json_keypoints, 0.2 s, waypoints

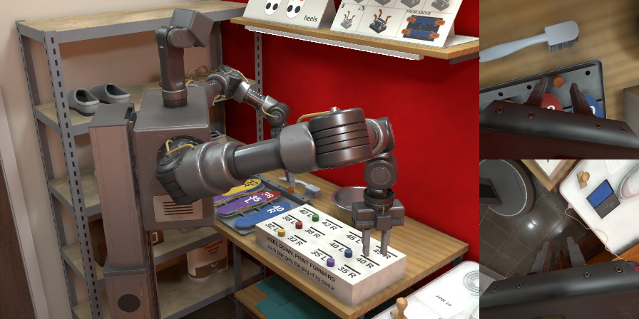R 503 -280 1025, 0 0 -100, 100 0 0, 32. L 447 560 815, 17 1 -99, 9 -100 0, 44. Base. Camera 121 -1336 1722, 6 92 -39, 100 -8 -4
{"right": {"points": [503.5, -279.7, 1145.4, 477.4, -279.7, 1025.5, 529.1, -279.6, 1025.4]}, "left": {"points": [426.1, 559.0, 933.7, 449.6, 528.4, 815.6, 443.7, 592.5, 815.3]}, "base": [0.0, 0.0, 0.000]}

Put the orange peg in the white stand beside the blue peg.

{"right": {"points": [503.8, -280.0, 1144.8, 477.7, -280.1, 1024.8, 529.4, -280.0, 1024.7]}, "left": {"points": [426.1, 558.8, 931.4, 449.7, 528.5, 813.3, 443.8, 592.5, 813.2]}, "base": [0.0, 0.1, -0.001]}
